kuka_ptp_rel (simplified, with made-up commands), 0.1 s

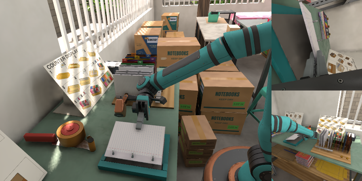R joints 27 4 121 72 88 -36, 632 -51 893, 30 92 -27, 8 25 96, 4. Base. Camera 669 472 1369, -5 -86 -51, -99 9 -5

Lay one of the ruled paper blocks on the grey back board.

PTP_REL {A1 -0.04, A2 0.08, A3 0.11, A4 0.03, A5 -0.09, A6 -0.18}
GRIP(0.0)
